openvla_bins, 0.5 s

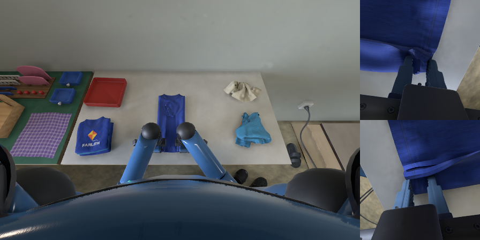R 22 150 789, 0 47 88, 1 -88 47, 26. L -114 150 790, 0 46 89, 0 89 -46, 25. Base. Camera 784, 0 -47 -88

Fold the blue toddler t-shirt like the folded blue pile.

128 128 128 128 127 128 55 128 128 128 128 129 128 51 128 128 128
